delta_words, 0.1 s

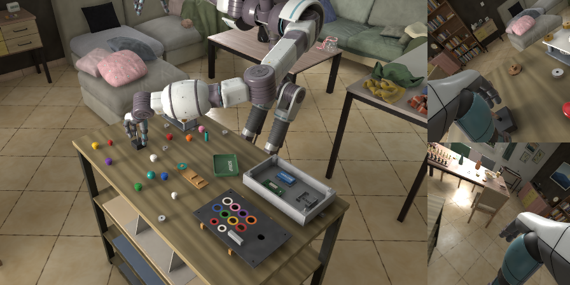R -309 550 1866, 1 100 0, -97 1 -25, 119, tips 21 -14 152, 30 130 154, 6 130 155. L -325 915 1269, -1 100 0, 67 0 -74, 64, tips 21 -16 153, 30 -100 155, 6 -100 155. Base. Camera 1862, 0 60 80, 100 0 0

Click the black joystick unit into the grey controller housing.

R right 0t500500500i500500500 L left 1 down 5 tipaway 0 open 1t500501500i500500500m500499500 B500500500
